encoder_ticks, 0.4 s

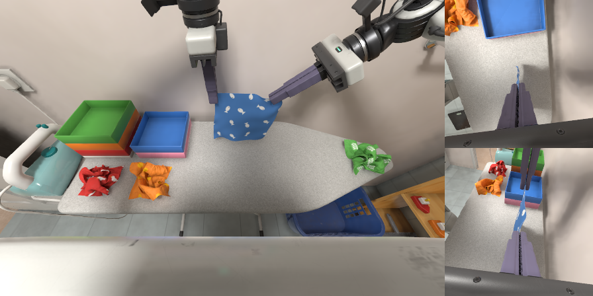R joints 122 54 -125 94 -27 59 105, 488 -143 1090, 2 74 -67, 100 0 3, 2. L joints 125 12 -116 80 -52 77 -33, 489 25 1090, 4 -8 -100, 100 0 3, 2. Torso joints 385. Base. Head 0 55. Camera 142 0 1343, 57 0 -82, 0 -100 0
3434,2659,631,3115,1746,2716,3247,2,3474,2183,732,2960,1455,2923,1676,2,385,0,0,2048,2049,2673

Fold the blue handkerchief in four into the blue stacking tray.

3435,2659,631,3114,1745,2717,3249,0,3474,2184,732,2961,1455,2923,1676,0,385,0,0,2048,2048,2672
